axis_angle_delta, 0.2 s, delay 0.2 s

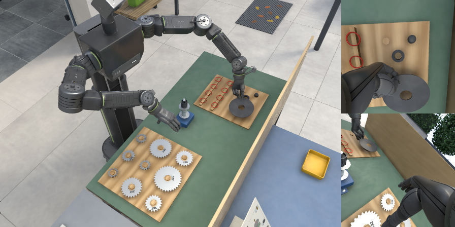R 505 -93 213, 0 0 -100, 90 44 0, 81, tips 13 -10 103, 18 89 104, 3 90 105, -11 90 102, -24 88 86. L 626 384 76, 68 -59 -44, 33 -29 90, 0, tips 18 -57 91, 18 -63 106, 3 -65 106, -8 -27 57, -17 -29 51. Base. Camera 1067 -626 1259, -45 44 -78, 74 67 -4

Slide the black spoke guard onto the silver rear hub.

right position: 0.0 0.0 0.0; thumb: 0.0 0.0 0.0; ring: 0.0 0.0 0.0
left position: -0.5 -0.8 0.9; rotation: -0.24 0.16 -0.96 2.8; gripper: 0.0; thumb: 0.0 -0.4 -0.3; index: 0.0 0.7 -0.1; middle: 0.0 0.8 -0.3; ring: 0.0 0.0 0.0; little: 0.0 0.0 0.0
base: 0.0 0.0 0.0
